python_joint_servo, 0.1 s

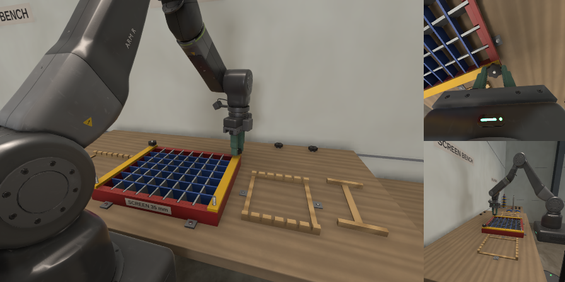R joints 10 47 82 0 51 -83, 567 -158 66, 0 0 -100, 95 -30 0, 32. Torso joints 495. Base. Camera -61 -279 345, 88 30 -36, 31 -95 -2
arm.servo_j([0.179, 0.816, 1.440, 0.001, 0.885, -1.441])
arm.gripper.move(0.032)
torso.move(0.495)
base.move(0.000, 0.000, 0.000)

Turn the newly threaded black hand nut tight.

arm.servo_j([0.179, 0.818, 1.438, 0.002, 0.885, -0.910])
arm.gripper.move(0.000)
